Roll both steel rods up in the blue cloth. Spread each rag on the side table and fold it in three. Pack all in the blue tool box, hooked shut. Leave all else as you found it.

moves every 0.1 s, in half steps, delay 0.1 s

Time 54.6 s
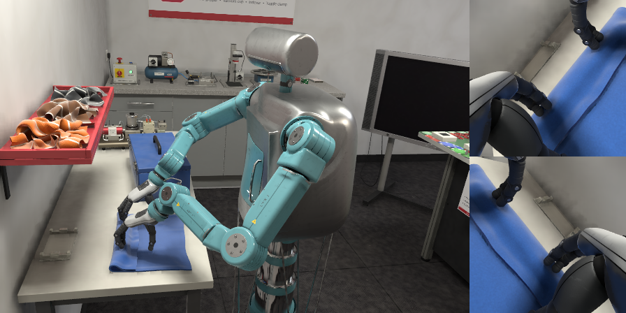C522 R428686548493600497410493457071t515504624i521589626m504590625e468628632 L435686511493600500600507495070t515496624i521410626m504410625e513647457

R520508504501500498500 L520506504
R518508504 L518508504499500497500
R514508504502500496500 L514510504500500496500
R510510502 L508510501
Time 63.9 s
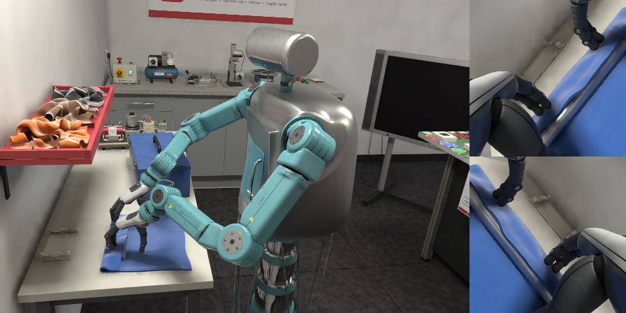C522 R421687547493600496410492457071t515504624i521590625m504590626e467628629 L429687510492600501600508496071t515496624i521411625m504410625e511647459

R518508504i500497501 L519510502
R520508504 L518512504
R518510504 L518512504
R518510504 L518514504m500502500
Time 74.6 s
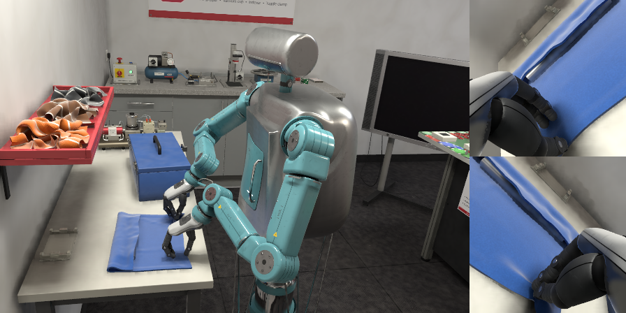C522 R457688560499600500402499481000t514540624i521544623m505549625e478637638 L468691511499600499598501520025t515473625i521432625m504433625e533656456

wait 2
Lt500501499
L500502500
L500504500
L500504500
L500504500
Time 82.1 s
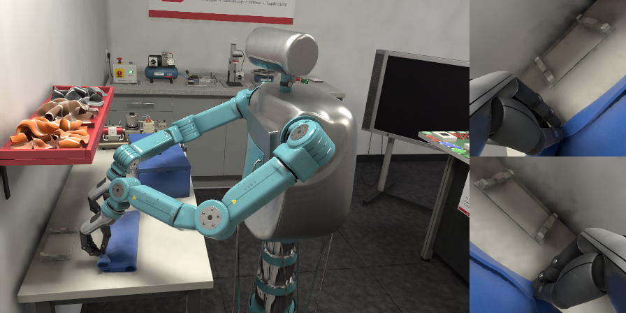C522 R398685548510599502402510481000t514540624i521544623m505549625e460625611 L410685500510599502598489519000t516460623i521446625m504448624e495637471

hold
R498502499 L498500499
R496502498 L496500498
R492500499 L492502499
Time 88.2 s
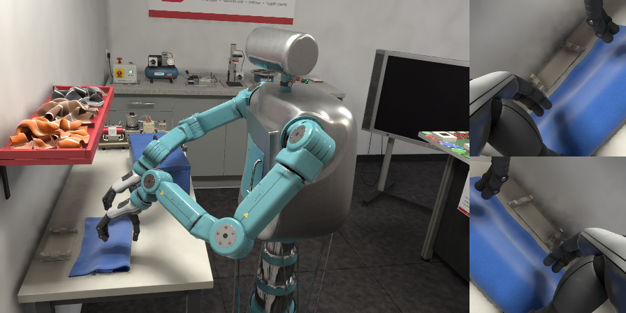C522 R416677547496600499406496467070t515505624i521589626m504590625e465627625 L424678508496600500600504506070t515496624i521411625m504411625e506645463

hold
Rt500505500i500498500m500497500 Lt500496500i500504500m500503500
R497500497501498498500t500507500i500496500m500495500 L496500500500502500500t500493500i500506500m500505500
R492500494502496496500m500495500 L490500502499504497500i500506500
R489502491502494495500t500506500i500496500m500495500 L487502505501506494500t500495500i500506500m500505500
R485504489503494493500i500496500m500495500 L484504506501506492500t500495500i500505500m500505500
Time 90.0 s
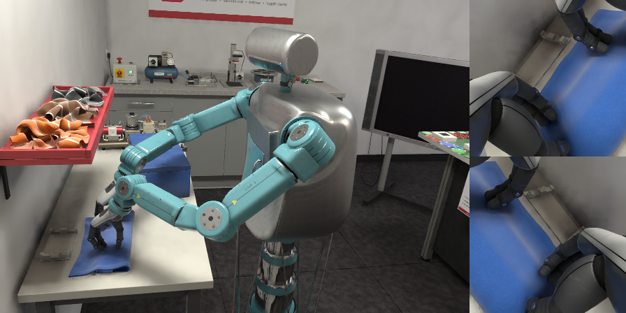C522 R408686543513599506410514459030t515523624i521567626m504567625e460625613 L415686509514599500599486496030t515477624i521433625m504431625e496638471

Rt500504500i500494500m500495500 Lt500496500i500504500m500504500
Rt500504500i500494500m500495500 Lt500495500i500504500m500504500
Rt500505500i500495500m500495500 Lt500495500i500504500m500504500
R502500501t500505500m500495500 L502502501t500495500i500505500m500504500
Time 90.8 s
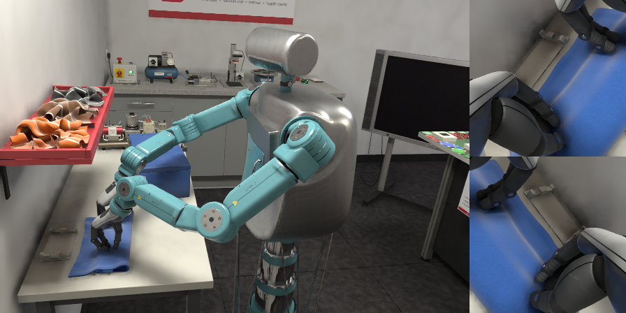C522 R409686543513599506410514459010t515532625i521557626m504557625e461625614 L416686509513599500599487496009t515466624i521443625m504441625e496639471

R518504504t501510497i499491497m500496499 L519506502t502484494i499512496m500505498
R520504504t502518493i499484494m500492497 L521504503t503478490i499517493m500507496
R523504503t502515494i499486495 L520502504t502484494i499512496m500506498
R522504505t501506498i500494498m500497499 L522504505t502490496i499509496m500503499
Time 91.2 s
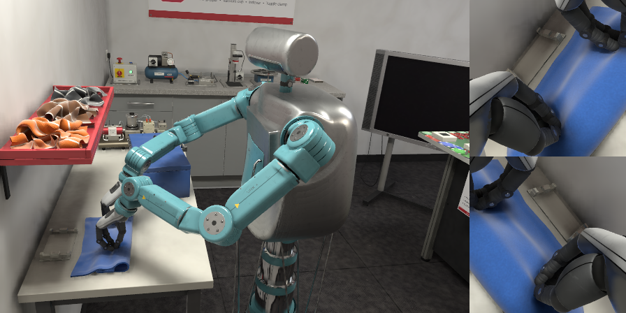C522 R412687544513599505410514460000t515542622i521550624m504553624e462626616 L419687509513599499599487497000t515454621i521449624m504446623e498641470

R522504505t501501500i500496499 L524504506t502494498i498507497m500501500e510506487
R524506504t502499501i500498500m500501501 L523506503t502496499i499507498m500501500
R524506504t502498501 L523508503t502499501i499505499m500500501
R524508506t502498501i499499500 L523508503t502501501i499503499m500499501
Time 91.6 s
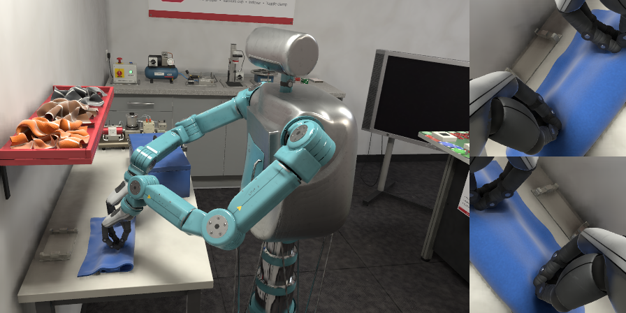C522 R416686544512599505409513460000t514542622i521550624m504551624e462627618 L423686510513599499599487497000t513454621i521449624m504447623e500642468

R522510505m500501501 L523510503t502502501i500502499
R522510505t501499500i500501500 L523512502t503502501i500501500m500499501
R522510505t501499500 L523512502t503502501
R522508505e502500510 L521510503t502502501i500500501m500498501
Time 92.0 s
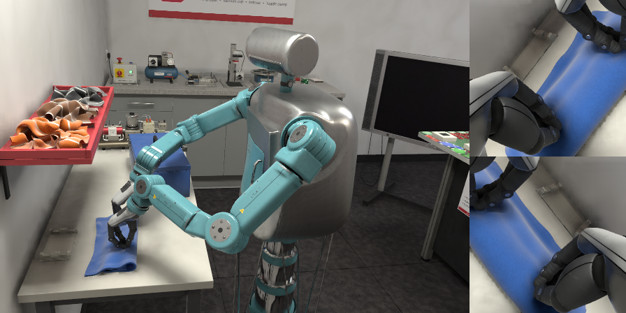C522 R420686545512599505409513460000t514540623i521549624m504550624e464628621 L427686511513599499599487497000t513457622i521450624m504447623e503643466

R522508505t501499501i500501501 L521510503t502502501i500499500
R520506504 L523510503t502502501
R522506505t501499501 L523510502i500499500m500498502
R522506505 L523508502
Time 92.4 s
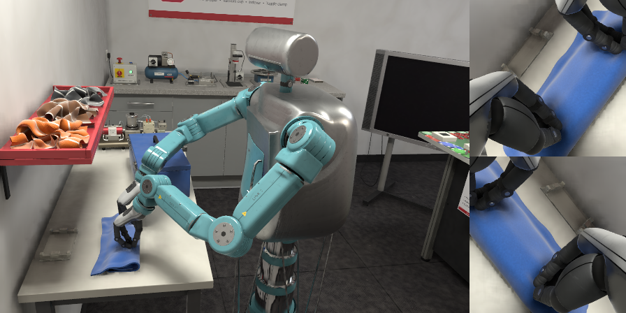C522 R424686546512599505410513460000t514538624i521550625m504550624e464628623 L431686512513599499599487497000t513459623i521450625m504448623e505645465

R522508505 L523510503t501501500
R522508505 L523510503
R524510506 L523510502t501502501i500494501m500497501
R522510505t501500500i501509501m500507502 L522512501i500492501m500496501
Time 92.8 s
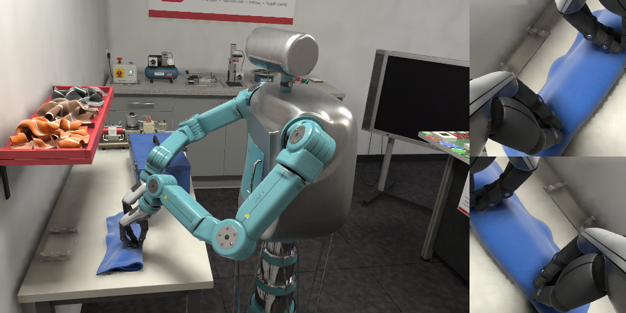C522 R429686547512599505409513460000t514537624i521549625m504550624e465628625 L435686513513599499599487497000t514461624i521450625m504447625e507646464

R515508505i501511501m500508502 L517512501t501501500i500491501m500495501
R509508504m500509503 L513510501i500491502m499495502
R507508503i500509501m500508503 L509510500i500492502m499495502
Ri500508501 L507512499
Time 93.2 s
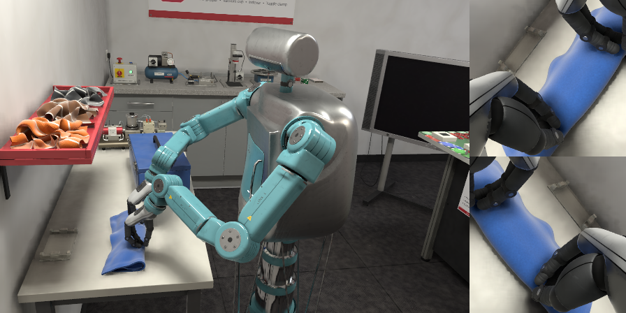C522 R432686548512599505409513460001t515537624i521554624m504554624e466629626 L439686514513599499599487497002t515462624i521445624m504445624e509648463

R502508501m500507502 Li501494501
Ri500506502m499506503 Li501494501m500497502
Rm499506503 Li501495502
hold
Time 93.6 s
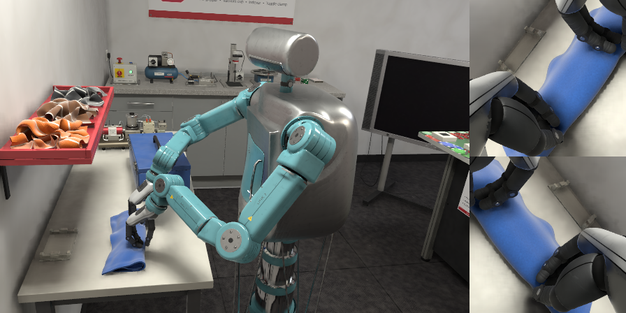C522 R433686548512599505410513460004t515538624i521558624m504556624e466629627 L440686514513599499599487497004t515462624i521443624m504443625e510648463

R500508500i501504502 L501510498
R498500499 L501502498
R497492501i501503502 L499494497500500496500m500498502
R494486499m500504502 L497490497i501497501
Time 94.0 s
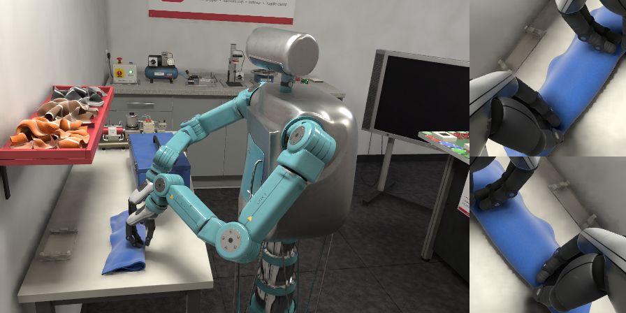C522 R433685548512599505410513460005t515538624i521558625m504558625e466629627 L440685514513599499599487497005t515462624i521442626m504442625e509648463

R488486497i500501501 L491488496502500496500
R476490494i500499500m501500500 L479492493i500501500m500501500
R466496494i500497499m500497499 L465496491i499503499m500502499
R456500491i500496498m500496498 L456500491i499504499
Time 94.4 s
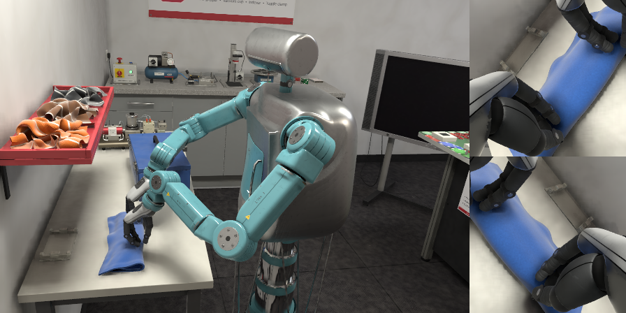C522 R430683547513599506410514460008t515538624i521560627m504561627e465628626 L438683513515599500599485497007t515462624i522440627m504441627e507646463

R454500491502498501500e486486478 L453500492
R458502490m500498499 L458502492m500501499
R466508494500500500500 L466506494
R476516496 L474516495
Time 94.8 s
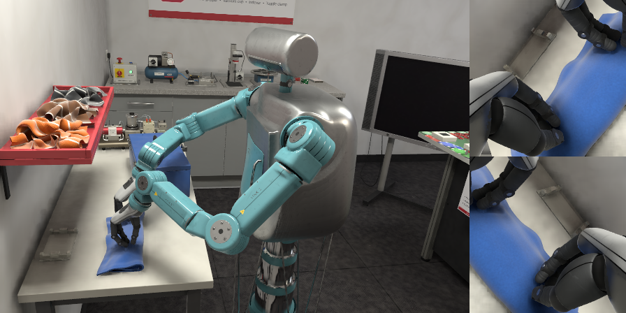C522 R421683545513599507410514459004t515537624i521556625m504557625e462626621 L428683511516599500599484497004t515462624i521443626m504443626e502643466

R483520499 L482522496
R490518498 L490518498
R495514498 L495512498
Ri500500501
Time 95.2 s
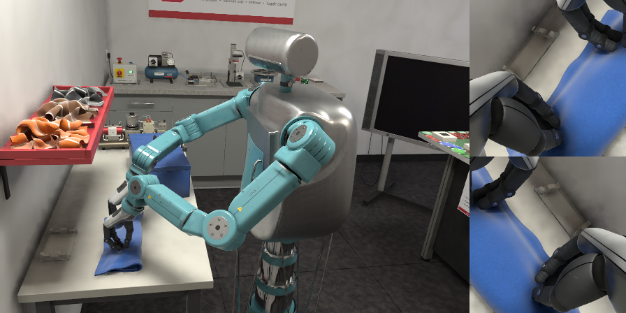C522 R417686545513599506410514459004t515538624i521556625m504557625e462626619 L424686510515599500599485497004t515463624i521444625m504444625e501642468

L500510500
Lt501500501
hold
Ri499501500 L503510499
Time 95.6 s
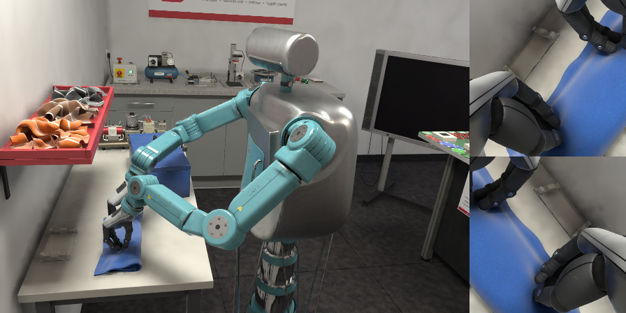C522 R417686544513599506410514459004t514537624i521556626m504556625e462626618 L424686510515599500599485497004t514463624i521444625m504444625e500642468

R504510502t501500500 L505514498
R507512503 L509516500499500502500
R513514506t502500500 L515516500t502500500
R517514505 L521518503
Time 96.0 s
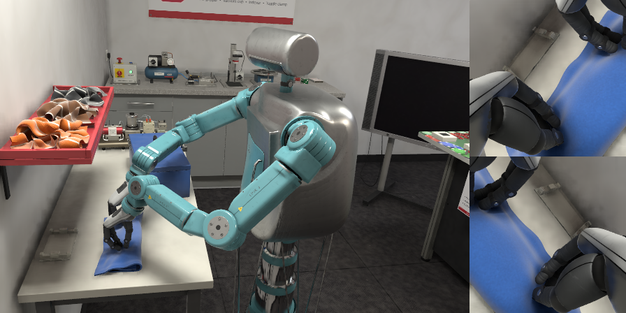C522 R418686544513599506410514459004t514537624i520556625m504556625e462627619 L424686510514599500599486497004t514463625i521444625m504444625e501642468

R521514507i501502500 L523516503
R525512507 L525514502
R529512508i501502501 L529514504
R529512508t501499501 L531514505
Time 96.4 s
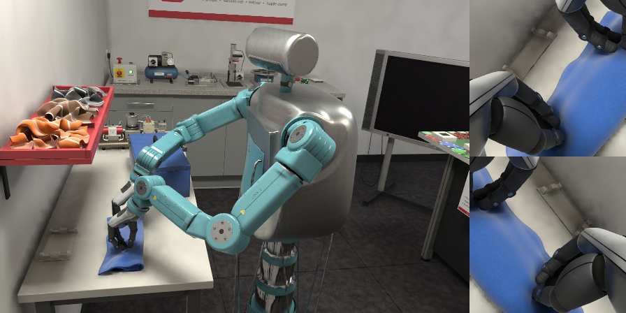C522 R421686545512599505410513459003t515538624i521555625m504556625e463627621 L428686511513599500599487497004t515463625i521444625m504444625e503644467

R529512508 L531514505499500497500t501500500
R529514508i500504502 L531516503
R527514508m500502502 L531518503m500499501e514508489
R525514507i501506502 L530518502i501498501
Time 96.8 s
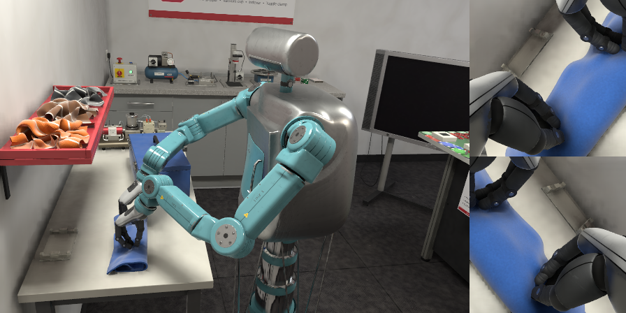C522 R426686546512599505410513459002t516537625i521554625m504554624e465628624 L433686512512599500599488497002t516463625i521446625m504445624e506646465

R525514507t500499500m500503502 L528518501i501497501
R525514507i501506501 L530518502t500501500m500497502
R525514507m500504502e506502511 L530516502i500496501
R528514506i500505501e506502511 L527516503
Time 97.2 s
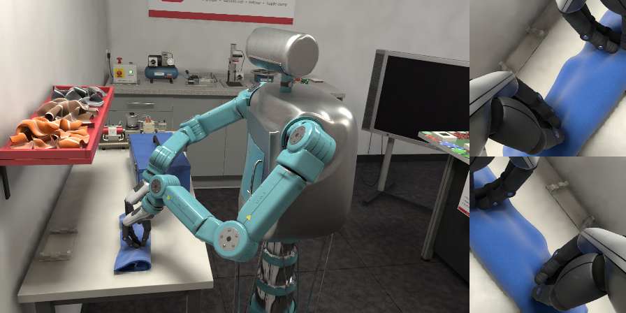C522 R431686547512599506410513459002t516538624i521556625m504555625e466629626 L438686513513599500599487497002t516462624i521445625m504445624e509647463

R530514507e507504510 L529516504t499501500i500497501m500497502
R532516507 L533518504m500497502
R532516507502500496500 L533518504
R532518507i500502501 L533520504
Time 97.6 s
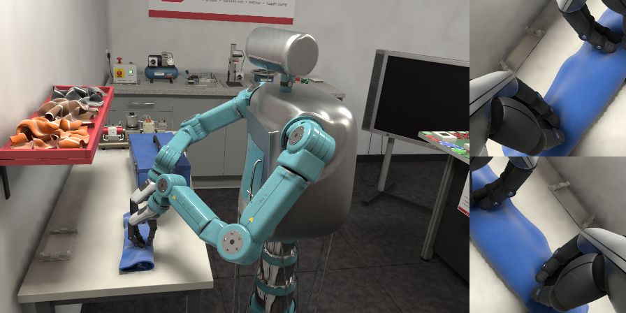C522 R435685548511599505409512459006t516537625i521558626m504558626e467629628 L442685514512599500599488497005t516463624i521443625m504444625e511648462

R532520507 L533522504i500498501
R527518508t499500500m500503502 L528522501
R519516506i501506502m500505503 L522518501m500494503
R515514505i501506502 L518518499i501494501m500493503
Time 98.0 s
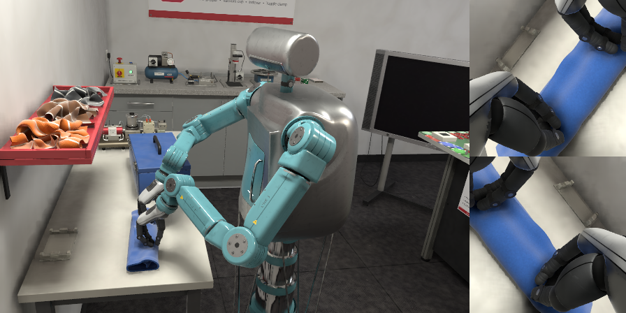C522 R441686549512599505410513459002t516537625i521555625m504553624e468630629 L447686515512599500599488497001t515463624i521446625m504447624e514650462

R509512504m500507504 L513516499i501494502m500492504
R507508503m500506503 L507512499m500491504
L505510498m499492503
Rm500505501 Li500499500
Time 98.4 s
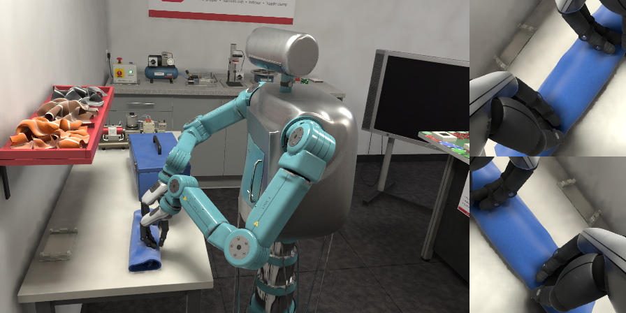C522 R443687550512599506410513459006t515537625i522559627m504556626e469631630 L450687515513599499599487497005t515463624i522441626m505444626e515651461

Ri500499500m500503500 Li499501499
Ri500498499m500501499 Li499502499m500499500
hold
Ri500498499m499499500 L500502500i500502500m500501500
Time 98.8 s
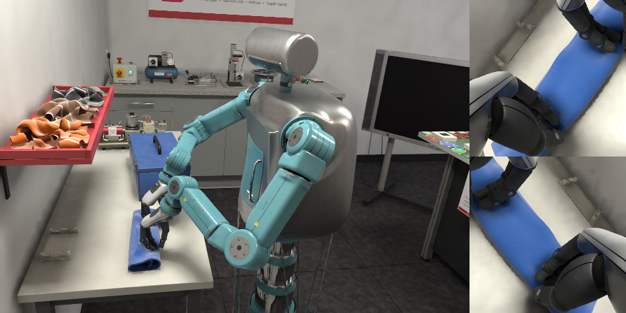C522 R443687550513599506410514459007t515537625i522559626m504560626e469631630 L450688515514599499599486497008t515463624i521441626m504439627e516651461

Rm499499500
R500498500t500496499i499504499m499503499 L500498500t500505500i500496499m500496499
R500490500499500502500t500490500i499511499m500511499 L500490500t500511500i500488499m500489499
R498482499498502504500t500486500i499515500m500516499 L500480500499500502500t500514500i500482498m500483498
R498474499498502504500i500511500m501510500 L497472501500498504500i500488500m500484499
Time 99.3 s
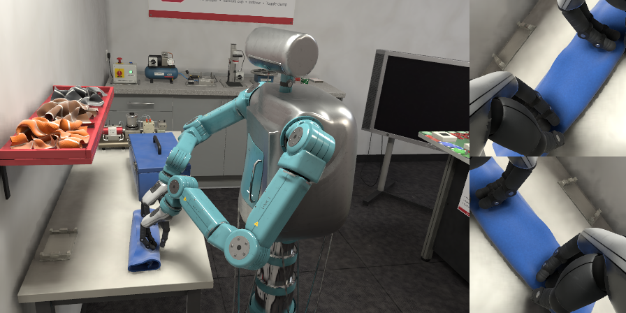C522 R443686550512599506410514459013t515534624i521561625m503562625e469631630 L450687515514599499599486497014t515467624i521439625m504437626e516651461

R496472498498504505500i500505501 L496470498501496507500i500496501m500495500
R493476501497508507500m500499500 L495476498501492507500i500501501m500502500
R488484503497512507500m500499500 L490484493499488508500m500505500
R480490506497514507500 L483490488498486510500
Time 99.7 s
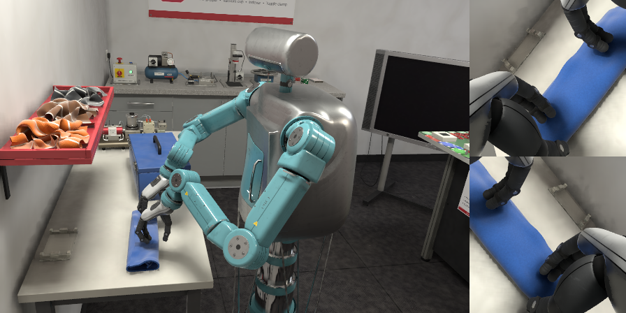C522 R442681550508600504408509462034t515523624i521572626m504572625e469630631 L449681515510600500600490500036t515477624i521428625m504425625e515650461

R471492507498516510500 L476492481500484511500
R460494511498516510500 L467494475500484511500
R456496511498514510500e495492502 L464496473498486510500
R458498512499512508500 L466496474499488508500
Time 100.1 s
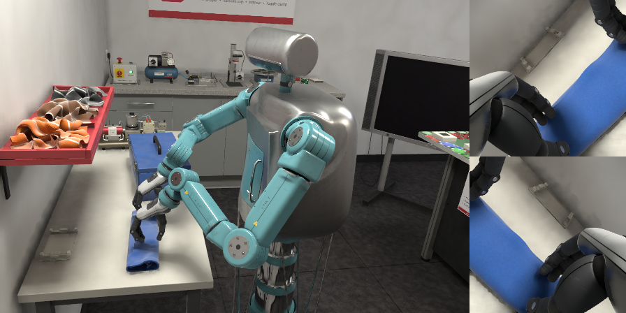C522 R436679551502600501404503473034t514522624i521572626m504572625e469630631 L444679511503600500599497511035t515478624i521428625m504428625e515650461

R465498511498510505500 L470498478499490506500
R473498506498506505500 L479500484500492504500
R482500505498504504500 L487500490
L493500495499498502500
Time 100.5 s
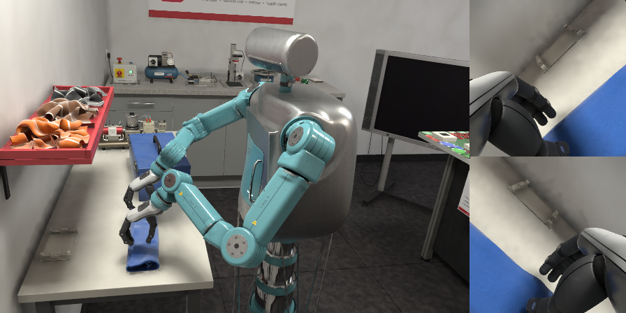C522 R428679553498600499402498480034t514522624i521572626m504572625e468629631 L438679507498600500598502519035t515478624i521428625m504428625e513650461

L498500499499500502500
hold
L500500500
R498502499t501502500i500497500 L498504499
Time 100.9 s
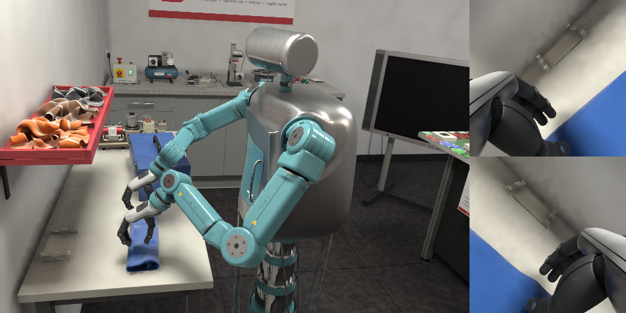C522 R427679554497600499402497480034t514522624i521572626m504572625e468629631 L437679506497600499598503519035t515478624i521428625m504428625e513649461

R491508496t501506499i500495499m500498500 L495510498t501495499i500504499m500501500
R486516496t501501500i500498500m500499500 L490514498t500499500i500501500
R486518496501500498500m500498500 L490518498501500498500t500497500i500502500
R490518498t500498500 L492518499t501489498i500507499m500504499
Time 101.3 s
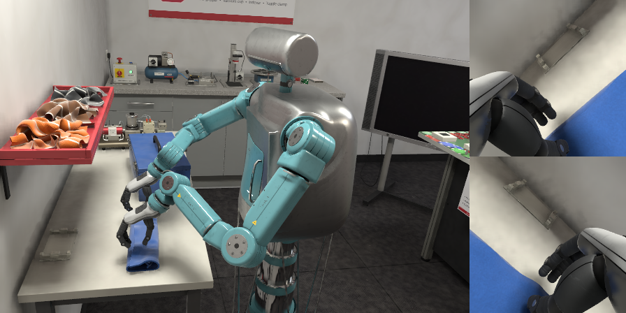C522 R426680553497600499402497480028t515526624i521568625m504570625e468630630 L436680506497600499598503519031t515475624i521431625m504429625e513650461

R495518498 L496518498t500501500i500499500m500499500e499498497
R498520499 L498520499t500502501i500499501m500501501
R500522500 L500522500t499506501i500497501m500500501
R500520500 L500518500
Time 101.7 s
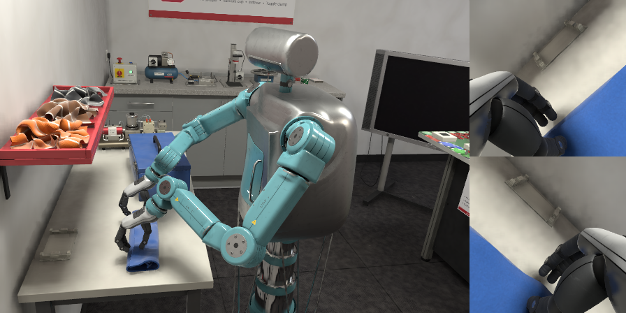C522 R424684553498600500402498480030t515524624i521569626m504569625e468631629 L435684506498600500598502519028t515473624i521431625m504430625e513649461

L500510500
Rt500500501 L501510498
Lt501502501
hold
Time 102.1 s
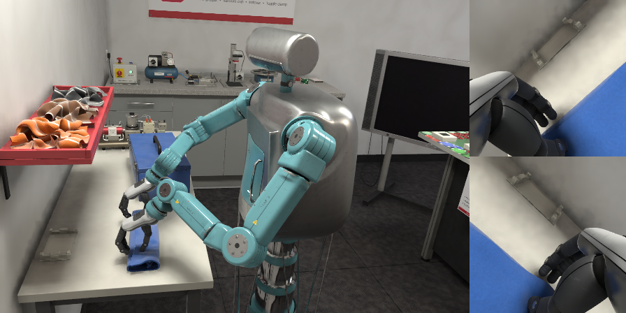C522 R424686553498600499402498480030t515524624i521569626m504569625e469631629 L435686506498600500598502519029t515474624i521431626m504431625e514650462

Rt501501500i500497499m500499500 Li500502500m500501500
R501508503t501505500i500493500m500495500 L503510499t501497501i500506500m500505500
R503508503 L506510501t500496500m500505500
R505508502i500495500m500495500 L509510500i500506500m500505500
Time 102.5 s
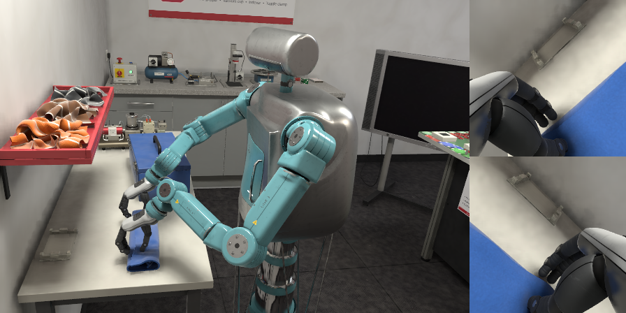C522 R424686553498600499402498480027t515526624i521566625m504568625e469631629 L435686506498600500598502519026t515474624i521433626m504432625e514650462

R505508502t500504500i500493499m500495500 L509510500t501497500i500506500m500505500
R505508502t500503500m500495500 L506508501i500506500m500505500
R507508503t501503500i500495500m500495500 L508508501t500499501i500506500m500505500
R507508503t501503500i500496500m500495500 L508508501t500499501i500507500m500506500
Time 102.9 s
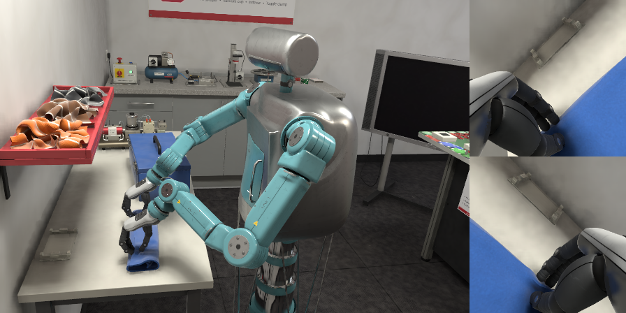C522 R426686553498600499402498480014t514531624i521559625m504561625e469632629 L436686506498600500598502519012t515467623i521440626m504438626e515650461

R507508503t501503500i500496500m500495500 L509508500t500499501i500507500m500506500
R507508503i500495500m500495500 L509510500499500497500t500497501i500508499m500506500
Rt500504501i500495500m500494500 L506510501t500496500i500510497m500507499
Rt500504500i500494499m500494499 Lt500497500m500508499
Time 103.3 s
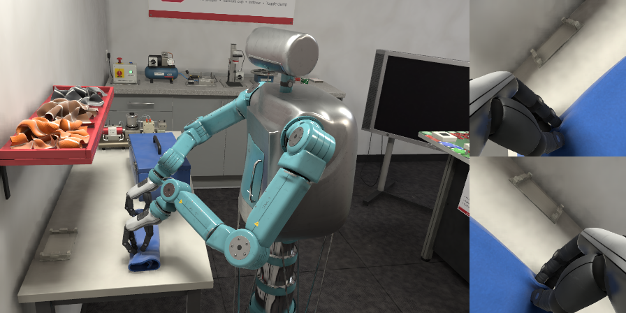C522 R427686553498600499402498480007t515533624i521555626m504557626e470632630 L437685506498600500598502519007t515466625i521445627m504443626e515651461

Rt500501500i500493499m500493499 Lt500499500i499505499m500508499
Rm500493499 Lt501494498i499503499m501504498
Rm500494499 Lt501487496i499508497m501505496
Rt501509498m500498499 Lt502480493i499511495m501507495
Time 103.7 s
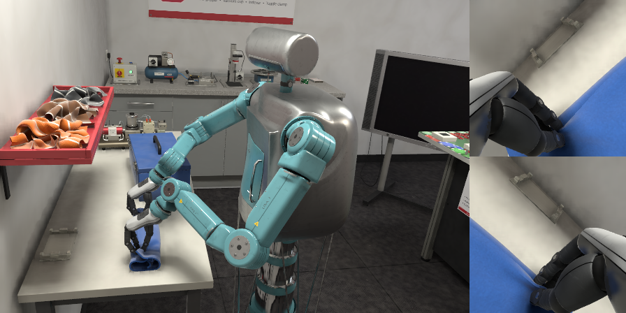C522 R427686553498600499402497480004t515532625i521551626m504551626e470632630 L438685506498600500598502519003t515466625i521450625m504447627e515651461

Rt501516496i499493497m500497497 Lt502479493i499511495m500508496
Rt502521493i499489495m501496496
Rm501495497
Rt502519494
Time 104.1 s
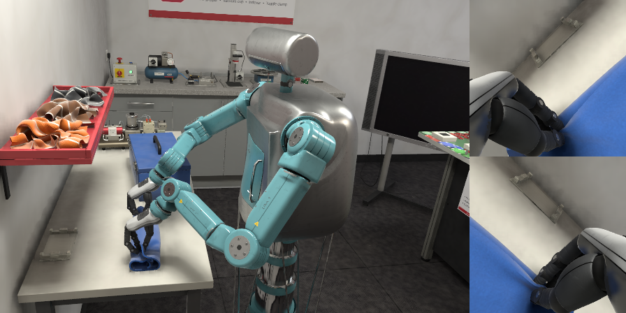C522 R427686553498600499402498480001t515535625i521550625m504550625e470632630 L438685506498600500598502519000t515465625i523451625m503447626e515651461

R501508503 L503508499500500500500
R501504503502500501500 L505504498
R503498503 L505500498499500502500
R505492504501500503500 L507494499498500504500
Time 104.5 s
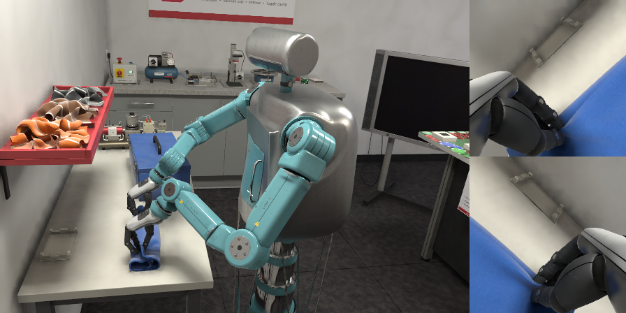C522 R427685553498600499402497480000t515536625i522551626m504551625e470632630 L438685506498600500598502519000t515464625i523451625m503447626e516651461

R507486505499502506500 L511488500498500505500
R511482505499502508500 L513484501499500508500
R514482504499500506500 L514482502499500508500
R514486504499500506500 L513486501
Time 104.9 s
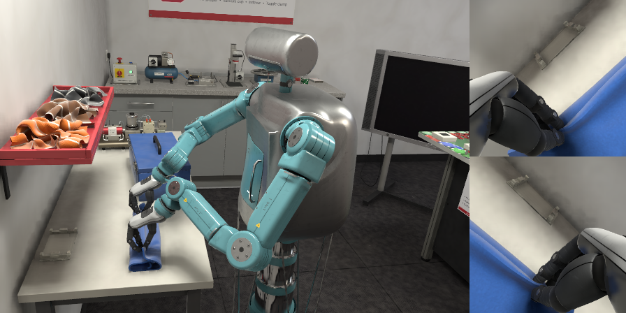C522 R429683554494600499402494481000t516536625i522551626m504551625e470632632 L440683506494600499598506519000t515464625i524451625m503447626e517651460

R512490503e499494506 L510490502498500504500
R508492501498500504500 L505494502
R504496500 L504496502499500502500i496511495
hold
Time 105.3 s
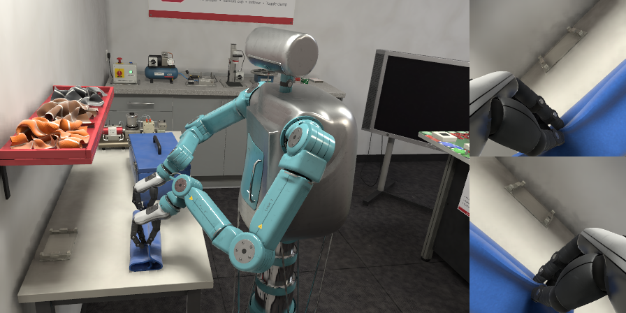C522 R431680555490600498402490481000t516536625i522551626m504551625e471631633 L442680507490600498598510519000t515464625i524451625m503447626e519652459

hold
Li499512495
hold
hold
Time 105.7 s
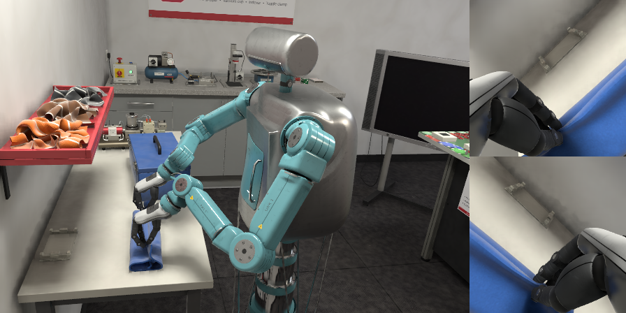C522 R432680554490599498402490481000t516536625i522551626m504551625e471631633 L442680507490599498598510519000t514463624i521450625m503449625e519652459

hold
hold
hold
hold
